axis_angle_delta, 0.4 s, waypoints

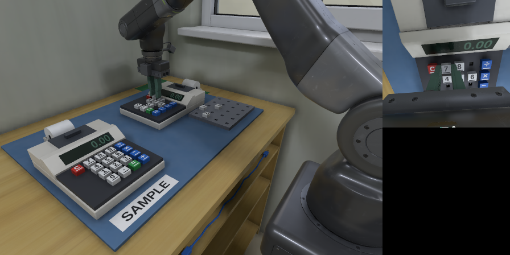R 693 -114 69, -1 0 -100, -100 -4 1, 19. Base. Camera 113 409 377, 54 -68 -50, -78 -62 1

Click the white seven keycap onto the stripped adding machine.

position: 0.0 0.0 -0.1; gripper: 3.4
base: 0.0 0.0 0.0
